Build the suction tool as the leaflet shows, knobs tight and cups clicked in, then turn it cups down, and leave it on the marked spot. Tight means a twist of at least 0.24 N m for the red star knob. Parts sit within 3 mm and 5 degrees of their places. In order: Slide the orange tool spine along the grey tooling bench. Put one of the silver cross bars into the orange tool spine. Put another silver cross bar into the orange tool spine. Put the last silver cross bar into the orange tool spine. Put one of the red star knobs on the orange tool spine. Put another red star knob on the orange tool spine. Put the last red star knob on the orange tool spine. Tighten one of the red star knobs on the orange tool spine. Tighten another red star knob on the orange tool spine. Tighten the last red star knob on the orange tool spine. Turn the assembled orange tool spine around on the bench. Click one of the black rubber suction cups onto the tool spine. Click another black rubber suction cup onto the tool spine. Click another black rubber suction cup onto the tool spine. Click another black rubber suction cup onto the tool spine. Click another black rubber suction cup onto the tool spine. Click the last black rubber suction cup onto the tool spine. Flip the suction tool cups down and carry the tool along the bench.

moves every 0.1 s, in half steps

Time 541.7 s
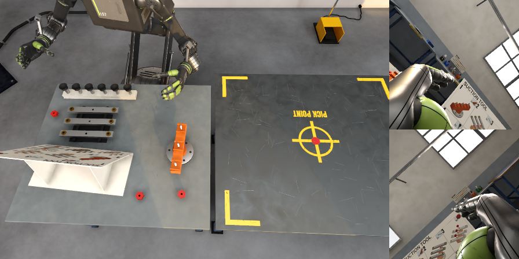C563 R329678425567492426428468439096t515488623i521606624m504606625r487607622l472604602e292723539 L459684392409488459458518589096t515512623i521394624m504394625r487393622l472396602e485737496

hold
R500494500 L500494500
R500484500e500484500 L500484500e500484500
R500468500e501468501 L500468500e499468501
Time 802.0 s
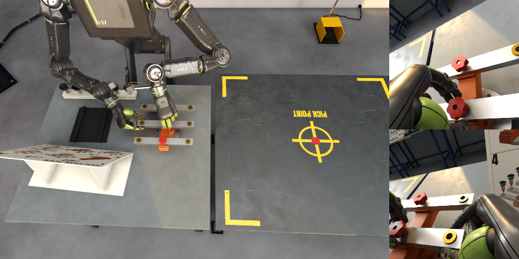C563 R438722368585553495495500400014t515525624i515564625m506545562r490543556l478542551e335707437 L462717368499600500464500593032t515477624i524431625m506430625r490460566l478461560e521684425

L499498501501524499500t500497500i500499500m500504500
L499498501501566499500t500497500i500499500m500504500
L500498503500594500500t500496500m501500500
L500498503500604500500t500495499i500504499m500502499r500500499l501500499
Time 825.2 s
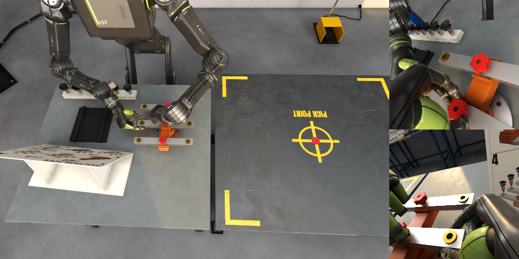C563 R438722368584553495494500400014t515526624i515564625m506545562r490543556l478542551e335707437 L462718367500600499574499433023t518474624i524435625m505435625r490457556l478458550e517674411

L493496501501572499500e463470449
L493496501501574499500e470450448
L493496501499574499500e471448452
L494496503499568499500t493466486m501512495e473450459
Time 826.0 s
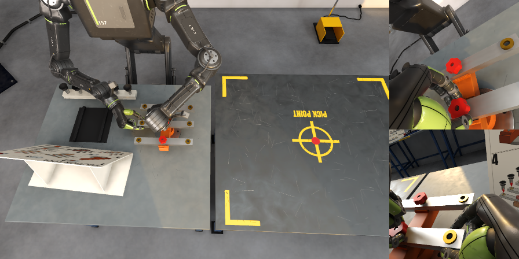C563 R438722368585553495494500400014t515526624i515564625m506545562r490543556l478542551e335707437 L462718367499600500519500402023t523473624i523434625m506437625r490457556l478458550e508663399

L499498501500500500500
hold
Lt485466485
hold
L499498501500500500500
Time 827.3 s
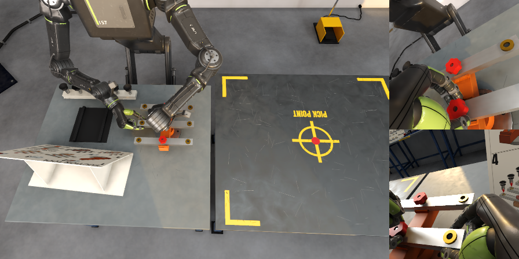C563 R438722368584553495494500400014t515526624i515564625m506545562r490543556l478542551e335707437 L463718367499600500521500402024t521473624i525434625m506434625r490457556l478458550e509663399

L490496501499502499500t499502500i500497500m499497500e497484492
L493496501499498499500t498504500i500496500m500495500e500486494
L496496501500496497500t495509500i499491500m500489500r500502503l500501503
Lt495509500i499491500m500493500r500501503
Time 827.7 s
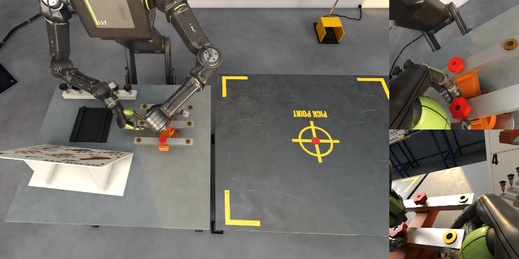C563 R438722368585553495494500400014t515526624i515564625m506545562r490543556l478542551e335707437 L462717367501600500522500403039t518480624i524427626m506426625r490458558l478459552e509660398

L500498503500500500500t496505500i499495500r500502506l501502506
Lt498500500m501500500r500500504l501501503
Rt505531488i505474489 L499496501t499499500m501499500r500501503
Rt502514497i502488497 L499478501r500500502l501501503e503486497
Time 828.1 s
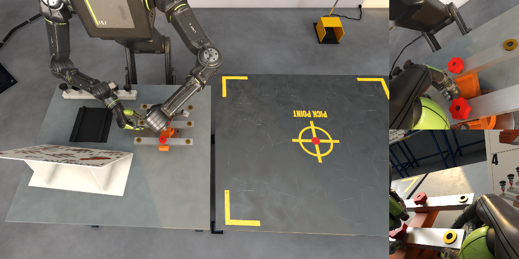C563 R438722368585553495494500400014t515526624i515564625m506545562r490543556l478542551e335707437 L462717367500600500522500403044t515483624i524424625m506424625r490459562l478460556e509660398

Rt500499500i500501500 L499456501r500500502e507470496
Rt500497500i500503500 L506440511501490499500r500500502e520464503
R499496501t500496500i500505500 L511434523504476496500r500500502l500500502e531466511
R486486503t500489500i500513500m500499504r500498504l500499502 L517444528504468496500
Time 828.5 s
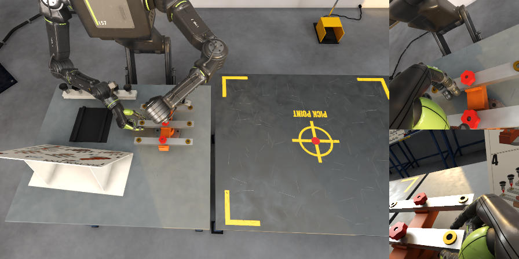C563 R438722368585553495494500400019t515522624i515567625m506545562r490543556l478542551e335707437 L463706369502600501531500405044t515483624i524424625m507424625r490459565l479461559e514653399

R470472504t501496500i500506500m500499506r500499504l501497503 L519458530506464494500r500501501
R459454502500500506500t500494500i500508500m500500506r500498507l501498505 L517466531507464496500r500501501
R452440497501502513500t500499500i500503500m500500506l500499503 L517470531507464496500
R460434492502502521500t500497500i500505500m500500506r500500504l500500502 L520472531507462496500
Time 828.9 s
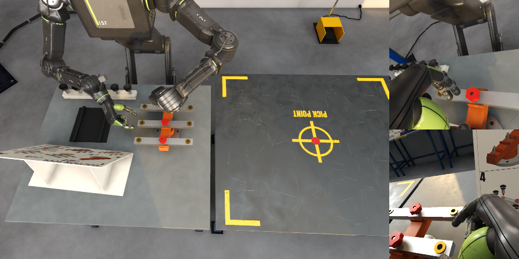C563 R428711367581559495493500400031t515515624i515578625m506544571r490540563l478539556e328703434 L468698376505600507558503419044t515483624i524424625m507424625r490460566l479461560e523650406

R474436489502500530500r500500502l500500502e490454436 L520472531507462496500
R484440487503500534500t500497500i500503500r500500502e505450426 L520472531507464496500
R489444486503500534500t500497500i500503500r500500502l501500502e518452428 L521472530506464494500
R490444487503500534500i500503500r500500502l501500502e525452429 L520472528507464496500
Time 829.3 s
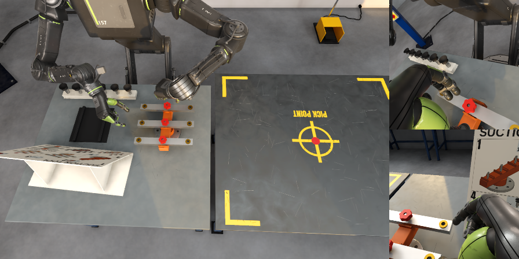C563 R425700364564577496493500400036t515512624i515582625m506544574r490541565l479539558e328693420 L473692383506599513579503438044t515483624i524424625m507424625r490460566l479461560e531647415

R490444487502500533500t500497500i500503500e528448432 L517472525508464497500
R490444487502500533500 L517474523508464497500
R490446487502502533500 L518476518508464497500
R493462493503502523500 L517476514510464499500
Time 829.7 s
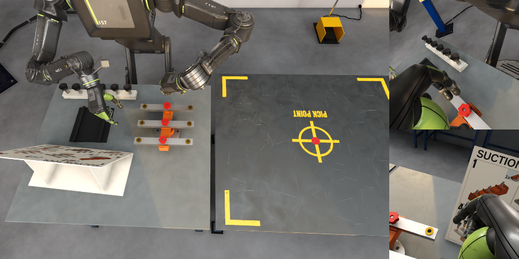C563 R422689361544590496493499400040t515510624i515584625m506544574r490541566l479539559e335682406 L477687387504598521593504462044t515483624i524424625m507424625r490460566l479461560e538645424

R496484499 L516476513510466501500
L516478510510466501500
L516480507513464501500
L516482504514464503500
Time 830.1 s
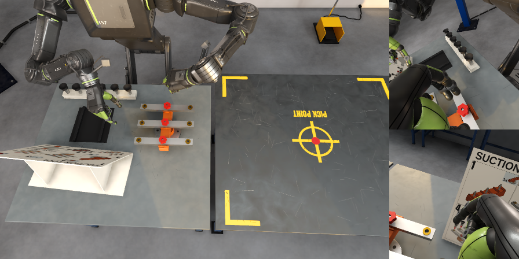C563 R422689361542591497492500400040t515509624i515584625m506544574r490541566l479539559e336680404 L480682389496595530599508489044t515483624i524424625m507424625r490460566l479461560e542643432

L516482501513466504500
L516484499513466504500
L514484497513466504500
L513484496514466506500
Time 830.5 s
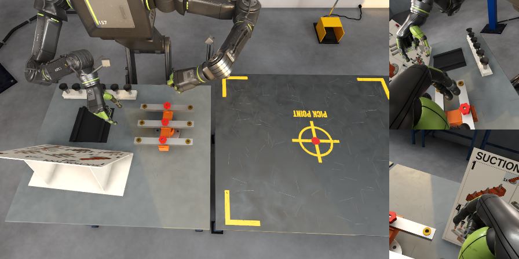C563 R422689361542591497492500400040t515509624i515584625m506544574r490541566l479539559e336680404 L484679389484592537598510516044t515483624i524424625m507424625r490460566l479461560e544642439

L513486493513466507500
L513488490513466507500
L514488489514468508500
L513490487514468508500
